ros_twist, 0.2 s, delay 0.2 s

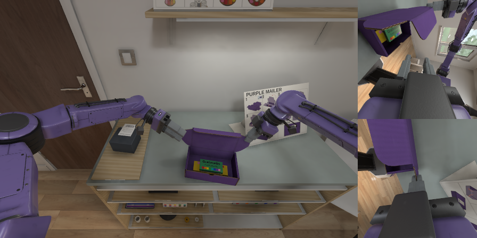R 621 -167 989, -3 37 -93, 100 9 0, 2. L 520 112 1042, -17 -91 -39, -22 -35 91, 35. Base. Head 14 41. Camera 132 21 1467, 74 19 -65, 24 -97 0

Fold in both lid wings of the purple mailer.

right_twist: {linear: {x: 0.000, y: 0.000, z: 0.000}, angular: {x: 0.00, y: 0.00, z: 0.00}}
right_gripper: {position: 0.000}
left_twist: {linear: {x: 0.083, y: 0.028, z: -0.030}, angular: {x: 0.73, y: -1.37, z: -0.85}}
left_gripper: {position: 0.035}
cmd_vel: {linear: {x: 0.000, y: 0.000}, angular: {z: 0.00}}
head: {pan: 0.00, tilt: 0.00}
